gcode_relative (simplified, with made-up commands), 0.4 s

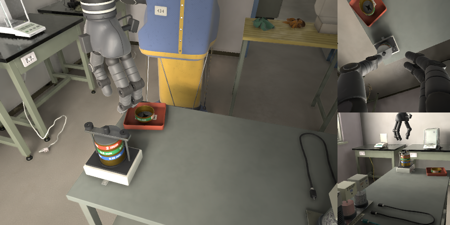R 895 43 276, 0 1 -100, 52 86 1, 57, tips 0 -41 176, 15 39 178, -15 39 178. Base. Camera 1289 267 580, -75 -19 -63, -24 97 -1

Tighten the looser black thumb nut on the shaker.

G91 G1 X-0.2 Y-0.7 Z1.1 A0.0 B0.0 C0.0 S57.7
